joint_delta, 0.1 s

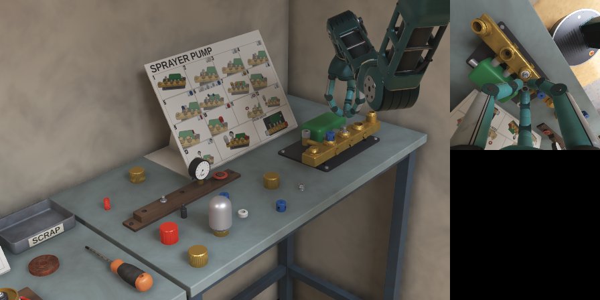R joints 31 20 89 -23 -76 -146, 460 -274 120, 0 0 -100, -40 92 0, 10, tips 0 -13 152, 12 7 152, -12 7 152. Torso joints 811. Base. Camera -405 896 707, 68 -59 -44, -67 -74 -3

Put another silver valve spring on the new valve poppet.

R498494487496521511490t500508496i489493493m511493493 B500500500
